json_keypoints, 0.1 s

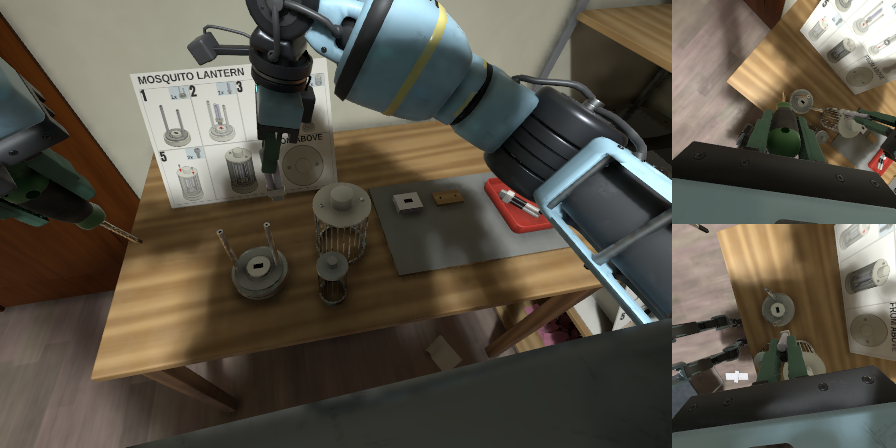R 532 8 1044, 0 26 -96, 100 -2 0, 10. L 403 191 1140, 35 4 -94, 46 -88 14, 32. Base. Head -12 52. Camera 171 -15 1339, 60 -13 -79, -21 -98 0
{"right": {"points": [532.0, -23.1, 1159.5, 517.1, 8.8, 1043.7, 547.6, 8.1, 1043.6]}, "left": {"points": [361.3, 186.0, 1252.1, 415.3, 167.5, 1143.4, 391.5, 213.6, 1136.3]}, "base": [0.0, 0.0, 0.000], "head": [-0.209, 0.909]}

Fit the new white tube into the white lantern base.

{"right": {"points": [518.3, 18.3, 1150.3, 504.4, 50.4, 1034.7, 532.9, 49.9, 1034.6]}, "left": {"points": [361.0, 185.9, 1252.6, 407.8, 181.5, 1141.7, 398.7, 199.3, 1139.0]}, "base": [-0.1, -0.1, 0.000]}
